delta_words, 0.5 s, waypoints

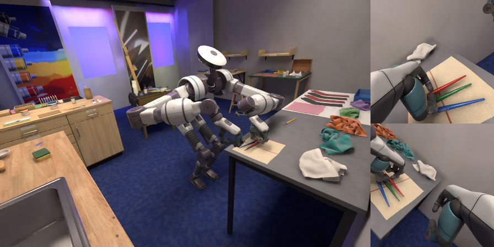R 207 509 790, 1 100 -1, 83 -1 -56, 12, tips 24 35 133, 26 81 135, 9 54 93. L 416 581 928, 0 100 0, -64 0 77, 0, tips 25 -44 134, 27 -70 135, 9 -55 81. Base. Camera 1407, -3 41 91, 100 8 0

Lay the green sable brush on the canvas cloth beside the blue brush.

R right 0 open 1t500500500i500500500m500500500 L right 2 down 11 near 3 cw 1t500497499i501503498m500501501
